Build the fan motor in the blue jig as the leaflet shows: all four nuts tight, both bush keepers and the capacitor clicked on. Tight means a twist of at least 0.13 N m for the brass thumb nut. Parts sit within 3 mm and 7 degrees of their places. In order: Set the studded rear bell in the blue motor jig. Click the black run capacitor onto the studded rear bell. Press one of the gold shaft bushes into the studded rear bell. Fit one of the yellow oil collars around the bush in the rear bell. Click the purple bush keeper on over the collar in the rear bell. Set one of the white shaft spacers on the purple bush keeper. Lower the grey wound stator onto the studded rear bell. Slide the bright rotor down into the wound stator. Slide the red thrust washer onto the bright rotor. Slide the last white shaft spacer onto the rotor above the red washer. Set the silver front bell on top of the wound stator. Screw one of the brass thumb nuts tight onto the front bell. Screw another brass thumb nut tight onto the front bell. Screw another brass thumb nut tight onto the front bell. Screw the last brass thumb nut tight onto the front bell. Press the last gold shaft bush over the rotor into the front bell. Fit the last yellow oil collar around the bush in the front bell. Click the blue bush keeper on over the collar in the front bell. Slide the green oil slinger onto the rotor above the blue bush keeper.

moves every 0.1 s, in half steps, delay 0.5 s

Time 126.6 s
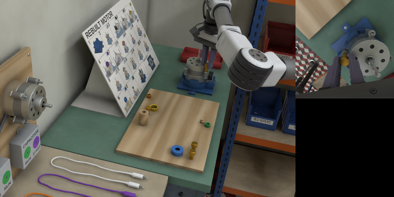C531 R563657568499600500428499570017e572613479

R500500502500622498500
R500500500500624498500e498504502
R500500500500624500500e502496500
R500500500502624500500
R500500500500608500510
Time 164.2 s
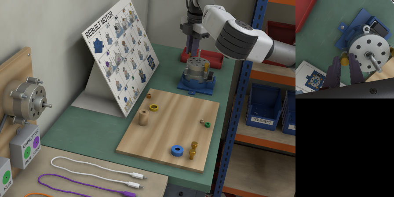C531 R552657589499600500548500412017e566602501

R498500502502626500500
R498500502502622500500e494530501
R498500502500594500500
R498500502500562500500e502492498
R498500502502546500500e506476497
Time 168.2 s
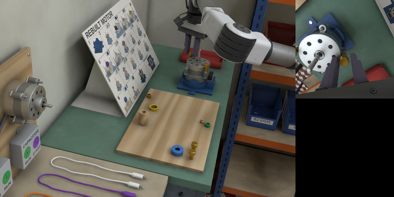C531 R551657590500600500416500555024e565605501

R500502500500378500500e498506498
R500498500500376500500e500500500
R500500500500376500500
R500500500500376500500e500504498
R500498500500376500500e500500500
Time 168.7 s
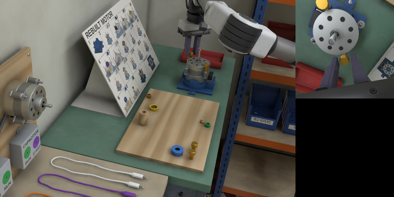C531 R551657590500600500414500450024e567598501

R500500500500376500500e496510501
R500500500498376500500e498504500
R500502500500376500500
R500500500500376500500
R500498500500384500489e513466504
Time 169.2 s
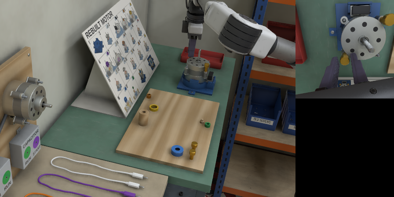C531 R551657590500600500505500400024e567598501

R500500500500426500500
R498500500500470500500
hold
hold
hold
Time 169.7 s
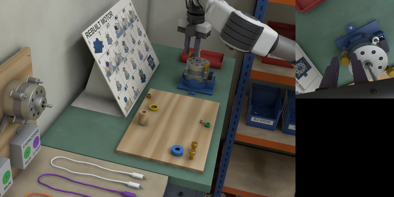C531 R551657590500600500591500459024e568596501

R498500500500502500495
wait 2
R498500500500550500500
R498500500500598500500
R498500500500622500500
R498500500500624500500
R498500500500626500500
R498500500500626500500e488540498
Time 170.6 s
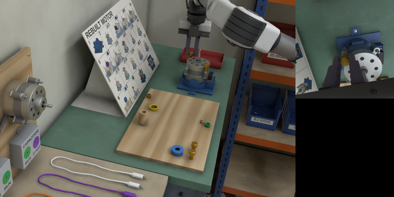C531 R552657590500600500598500481017e569593501

R498500502500624500500
R498500502502624500500
R498500502502624500500
R498500502502626500500
R498500502502626500500
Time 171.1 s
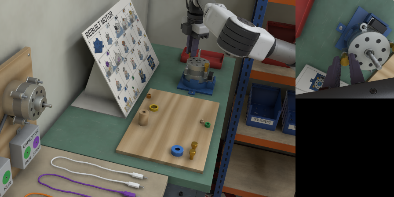C531 R552657589500600500539500408017e566601501

R498500502502626500500
R498500502502624500500
R498500502500618500500
R498500502500592500500e499502504
R498500502502564500500e504484497
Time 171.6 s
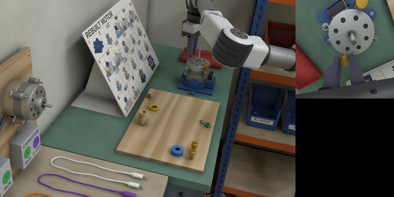C531 R551657589500600500436500423017e564609501

R498500502502546500500
R498500502500542500500
R498500502500542500500
R498500502500548500500
R501500504502574500500
